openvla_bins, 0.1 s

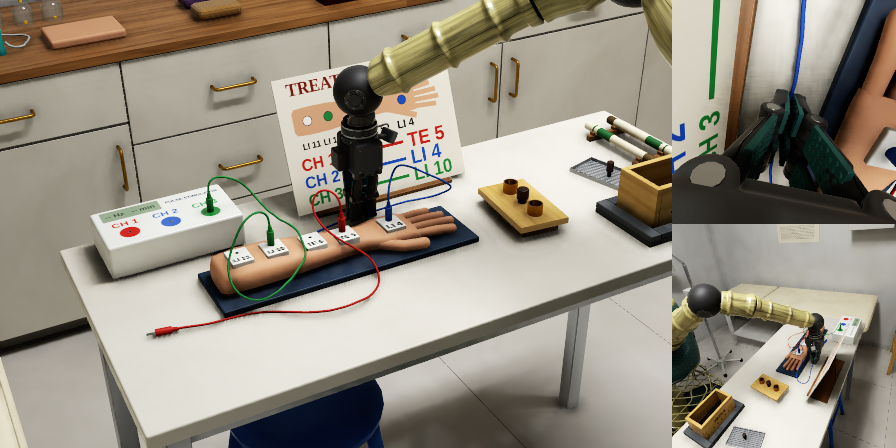R 45 -27 1744, 3 86 51, 41 45 -79, 3. Camera 885, -3 -86 -51

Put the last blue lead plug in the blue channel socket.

135 127 131 128 128 129 1
